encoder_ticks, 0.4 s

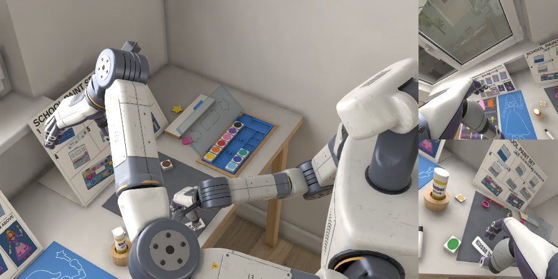R joints 13 22 -33 115 -9 -102 69, 484 -203 58, 0 0 -100, 78 -62 0, 42, tips 15 18 124, 24 76 126, 6 76 126, -10 40 66, -21 40 59. L joints 109 9 -73 70 69 -97 57, 625 -10 518, 0 0 -100, -100 0 0, 96, tips 15 12 123, 21 -106 124, 4 -106 125, -13 -107 122, -28 -104 102. Torso joints 660. Base. Camera 204 746 1310, 16 -70 -69, -98 -21 -1
2198,2299,1676,3354,1940,892,2830,42,15,18,124,24,76,126,6,76,126,-10,40,66,-21,40,59,3293,2154,1219,2845,2830,946,2695,96,15,12,123,21,-106,124,4,-106,125,-13,-107,122,-28,-104,102,660,0,0,2048

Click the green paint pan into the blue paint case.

2266,2195,1600,3230,1881,871,2901,43,15,18,124,24,76,126,6,76,126,-10,40,66,-21,40,59,3293,2153,1218,2845,2830,946,2696,96,15,12,123,21,-106,124,4,-106,125,-13,-107,122,-28,-104,102,659,0,0,2048
